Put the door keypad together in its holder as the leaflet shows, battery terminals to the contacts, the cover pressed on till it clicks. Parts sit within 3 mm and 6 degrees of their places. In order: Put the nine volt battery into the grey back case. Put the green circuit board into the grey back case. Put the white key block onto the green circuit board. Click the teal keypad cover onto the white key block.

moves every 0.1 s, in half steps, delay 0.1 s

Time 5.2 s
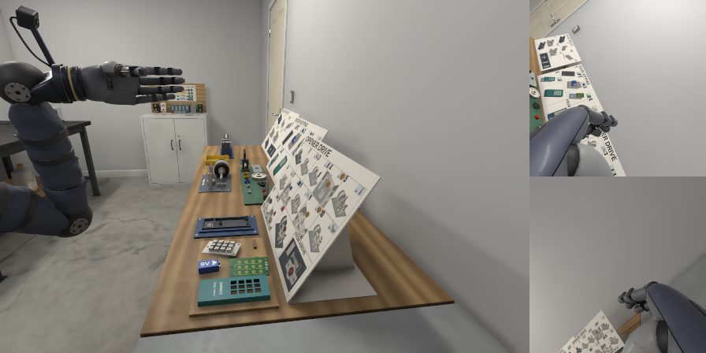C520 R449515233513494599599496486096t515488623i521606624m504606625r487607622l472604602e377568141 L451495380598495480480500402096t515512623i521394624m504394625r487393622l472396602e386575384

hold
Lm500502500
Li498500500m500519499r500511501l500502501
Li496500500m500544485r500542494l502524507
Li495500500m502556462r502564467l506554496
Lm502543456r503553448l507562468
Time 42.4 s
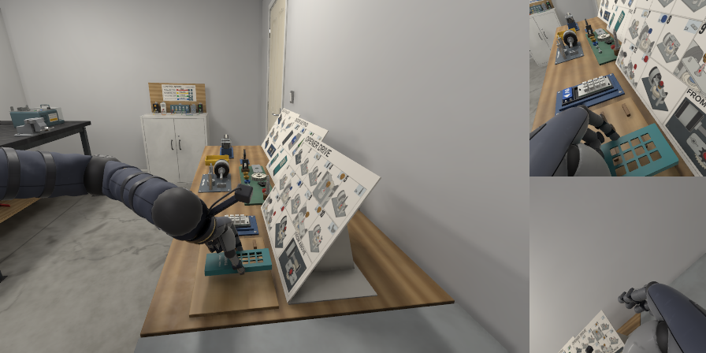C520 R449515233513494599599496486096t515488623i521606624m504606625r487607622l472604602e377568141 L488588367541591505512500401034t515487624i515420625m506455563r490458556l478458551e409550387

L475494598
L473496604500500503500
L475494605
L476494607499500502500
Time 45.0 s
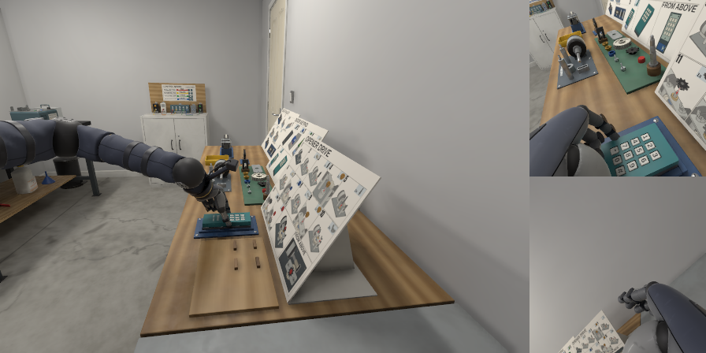C520 R449515233513494599599496486096t515488623i521606624m504606625r487607622l472604602e377568141 L474593420537593504513499401034t515487624i516420625m506455563r490457556l478458551e381531402

L500518500t503470493
L500522500
L500526500
L502530501
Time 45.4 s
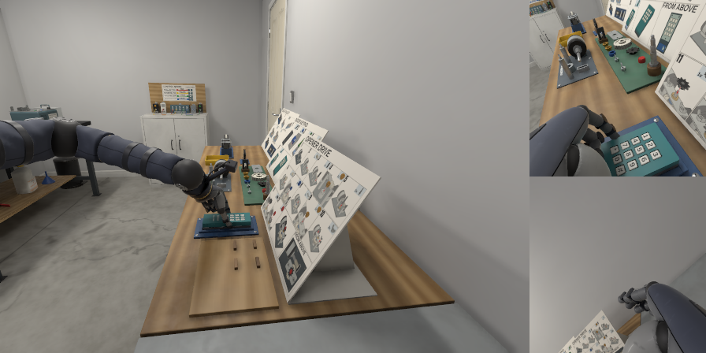C520 R449515233513494599599496486096t515488623i521606624m504606625r487607622l472604602e377568141 L474594420538592505513500401034t517487624i516420625m506455563r490457556l478458551e382532401

hold
L503528500
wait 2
L503520500
L503512500
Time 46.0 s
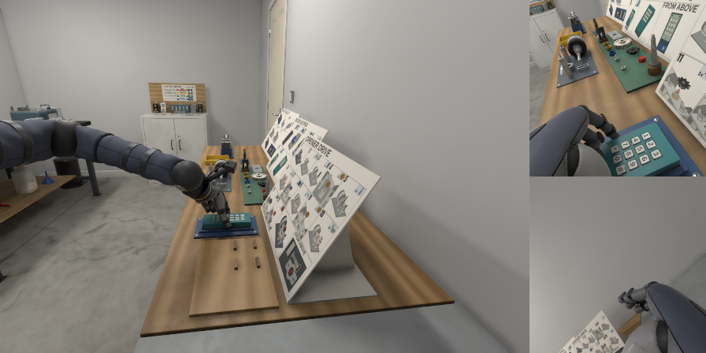C520 R449515233513494599599496486096t515488623i521606624m504606625r487607622l472604602e377568141 L474594420538592505513500401034t517487624i516421625m506455563r490457556l478458551e382532401

L503504500
L503498500
L503494500
L501494498
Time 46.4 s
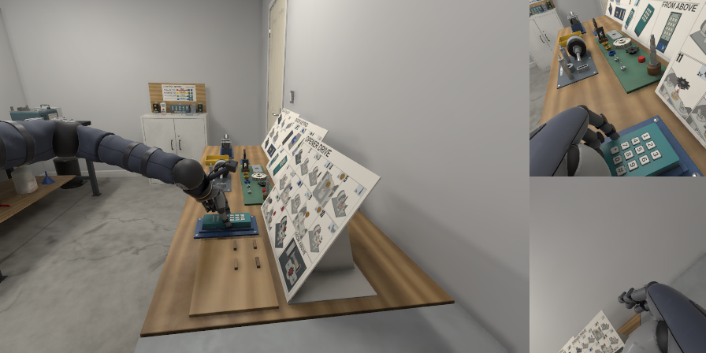C520 R449515233513494599599496486096t515488623i521606624m504606625r487607622l472604602e377569141 L474594420537593504513499401034t516487624i516421625m506455563r490457556l478458551e381532402

L500494500
hold
hold
hold
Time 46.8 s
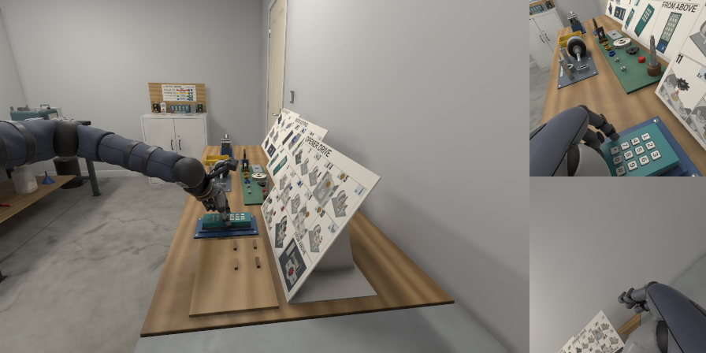C520 R449515233513494599599496486096t515488623i521606624m504606625r487607622l472604602e377568141 L474593420537593504513499401034t516487624i515420625m506455563r490457556l478458551e381531402

L500500500
L500502500
L500504500
L500504500
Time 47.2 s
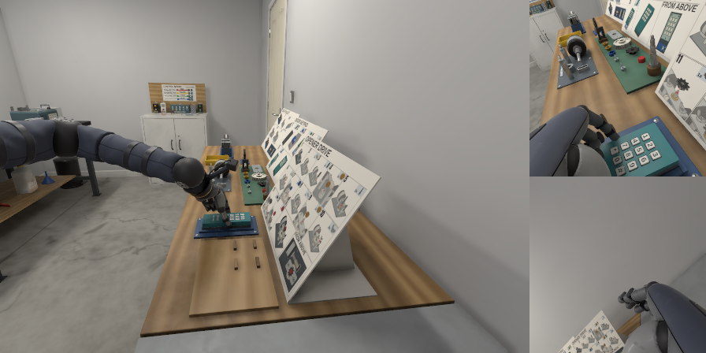C520 R449515233513494599599496486096t515488623i521606624m504606625r487607622l472604602e377568141 L474593420537593504513499401034t516487624i515421625m506455563r490457556l478458551e381531402

hold
hold
Lt501485498i501515498
Lt500501500i500501500
Lt500502500i500499500
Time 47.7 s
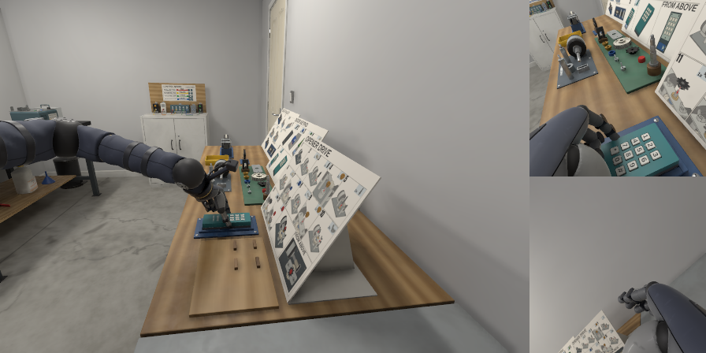C520 R449515233513494599599496486096t515488623i521606624m504606625r487607622l472604602e377568141 L474594420537593504513499401034t516487624i515420625m506455563r490457556l478458551e381532401

Lt500502500i500497500
Lt500503500i500496500
Lt500508500i500492500m500501503r500501502l500501501
Lt500514500i500485500m500500506r500504504l501503503
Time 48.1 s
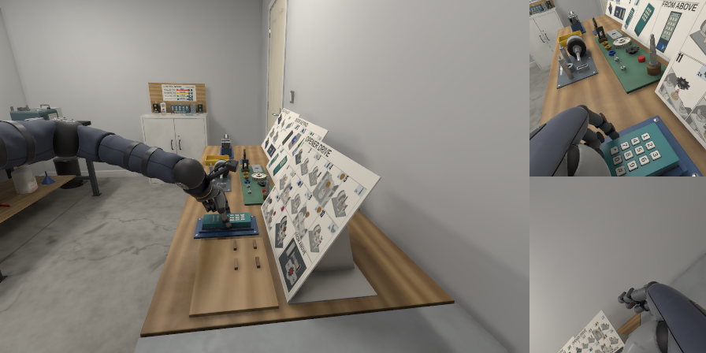C520 R449515233513494599599496486096t515488623i521606624m504606625r487607622l472604602e377568141 L474594420537593504513499401040t515491624i515416625m506455563r490457556l478458551e381532402

L500500500i500488500m500500506r500501505l501502505
Lm500500506r500501503
Lt500502500m500500505r500500506l500500502
Lm500501505l500499503
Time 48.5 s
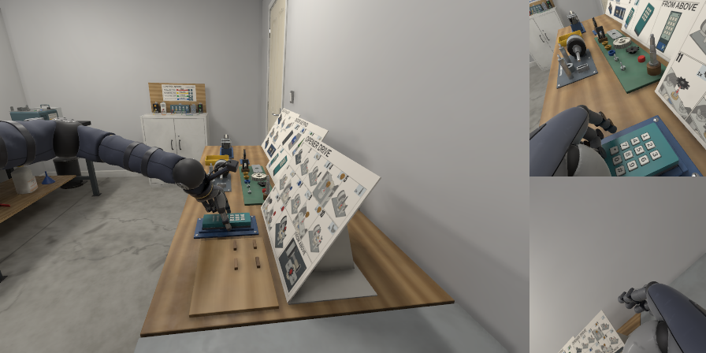C520 R449515233513494599599496486096t515488623i521606624m504606625r487607622l472604602e377568141 L474594420537593504513499401059t515504624i515403625m506456570r490459561l479461555e382532401

Lr500501505
Lr500500502l500500503
hold
L500494500
L500486500
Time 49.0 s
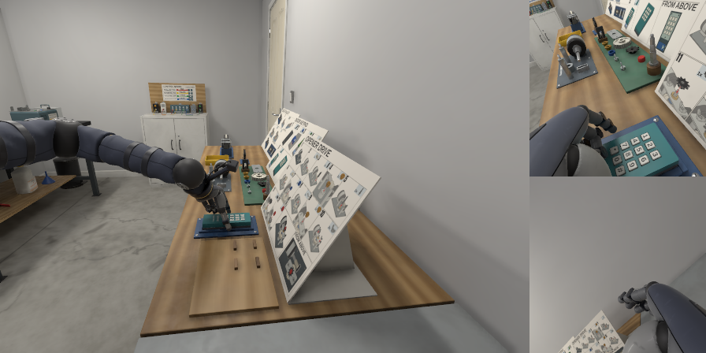C520 R449515233513494599599496486096t515488623i521606624m504606625r487607622l472604602e377568141 L474594420537593504513499401059t515504624i515403625m506457574r490460566l478461559e382532401

L500472500l501500501
L498454499
L494440500
L487430502
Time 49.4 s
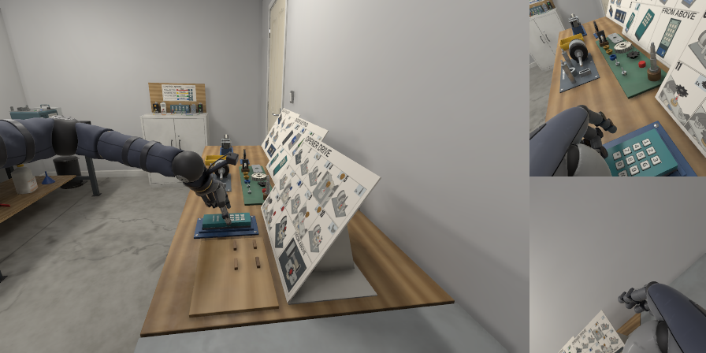C520 R449515233513494599599496486096t515488623i521606624m504606625r487607622l472604602e377568141 L474588420537593504513499401059t515504624i515403625m506457574r490460566l479461560e381530402

L479424506
L469416508
L467422508
L469434508
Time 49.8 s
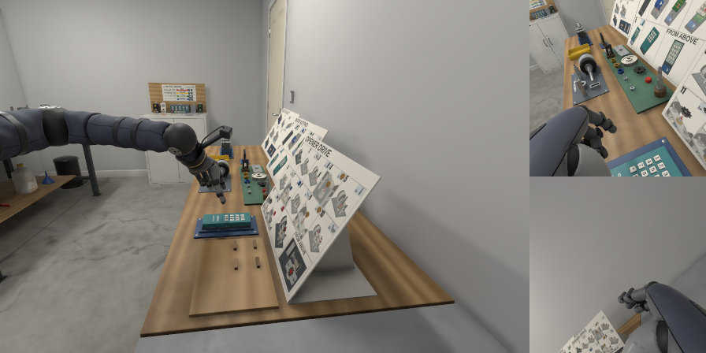C520 R449515233513494599599496486096t515488623i521606624m504606625r487607622l472604602e377568141 L470571421537593504513499401059t515504624i515403625m506457574r490460566l479461560e375524403

L479450506e480488501
L487468502e489498501
L493484502
hold
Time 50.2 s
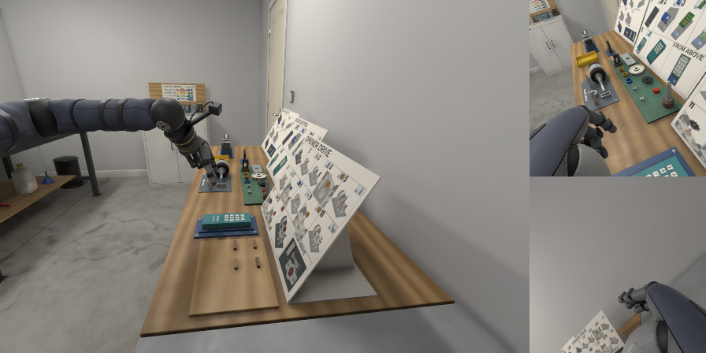C520 R449515233513494599599496486096t515488623i521606624m504606625r487607622l472604602e377569141 L465560422537593504513499401059t515504624i515403625m506457574r490460566l479461560e370520403

hold
L500500500
hold
hold
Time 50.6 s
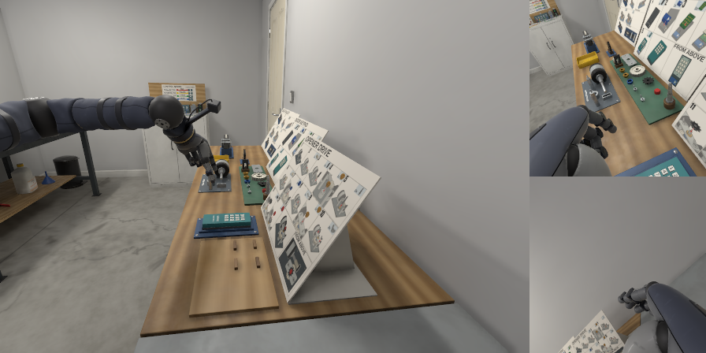C520 R449515233513494599599496486096t515488623i521606624m504606625r487607622l472604602e377569141 L465559422537593504513499401059t515504624i515403625m506457574r490460566l479461560e370520403

hold
hold
hold
hold
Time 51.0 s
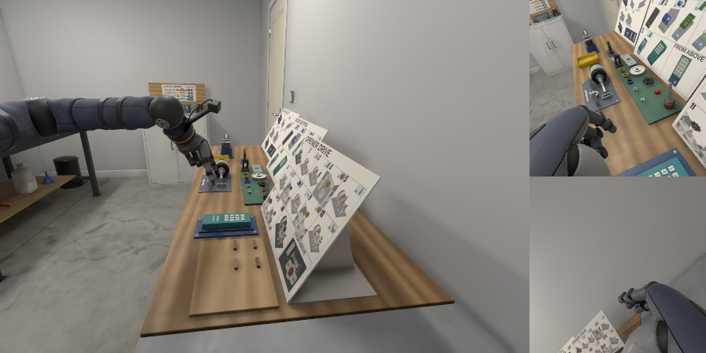C520 R449515233513494599599496486096t515488623i521606624m504606625r487607622l472604602e377569141 L465559422537593504513499401059t515504624i515403625m506457574r490460566l479461560e370520403

done
